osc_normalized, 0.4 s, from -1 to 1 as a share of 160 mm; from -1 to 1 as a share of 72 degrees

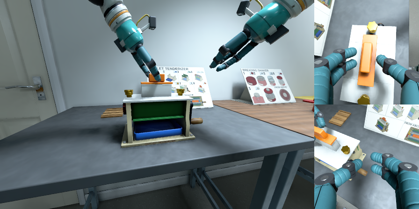R 500 -266 231, 65 38 -65, 50 -87 -1, 13, tips 0 -16 145, 12 15 147, -12 15 146. L 536 -77 197, 16 -57 -80, -99 -8 -15, 33, tips 0 25 145, 12 -25 147, -12 -25 147. Base. Head -11 14. Camera 199 -18 187, 95 -19 -24, -19 -98 0

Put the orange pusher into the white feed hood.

[0.000, 0.000, 0.000, 0.000, 0.000, 0.000, 0.79, 0.000, 0.000, 0.000, 0.000, 0.000, 0.000, 0.000, 0.000, 0.000, -0.033, 0.216, 0.231, -0.013, 0.006, 0.050, 0.48, 0.000, 0.000, 0.000, 0.000, 0.000, 0.000, 0.000, 0.000, 0.000, 0.000, 0.000, 0.000, 0.000, 0.000]
